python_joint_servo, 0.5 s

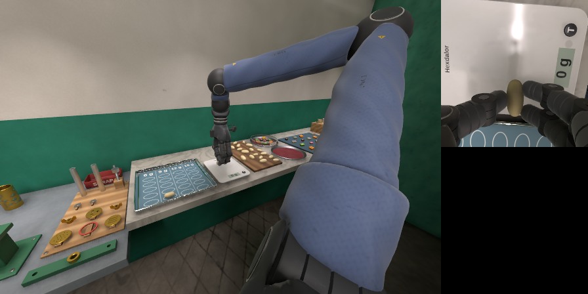R joints 13 131 -10 123 -71 34 -31, 457 -612 78, 1 -1 -100, -88 47 -1, 14, tips 0 -19 177, 15 18 178, -15 18 178. Torso joints 373. Base. Head -56 22. Camera 103 -84 406, 52 -77 -38, -83 -56 0
arm.servo_j([0.226, 2.278, -0.180, 2.151, -1.232, 0.598, -0.542])
arm.gripper.move(0.014)
arm.move_thumb(0.000, -0.019, 0.177)
arm.move_index(0.015, 0.018, 0.178)
arm.move_middle(-0.015, 0.018, 0.178)
torso.move(0.373)
base.move(0.000, 0.000, 0.000)
head.move(-0.980, 0.388)

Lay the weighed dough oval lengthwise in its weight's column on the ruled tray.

arm.servo_j([0.105, 2.269, 0.051, 2.320, -1.162, 0.597, -0.211])
arm.gripper.move(0.000)
arm.move_thumb(0.000, -0.015, 0.175)
arm.move_index(0.015, 0.015, 0.177)
arm.move_middle(-0.015, 0.015, 0.178)
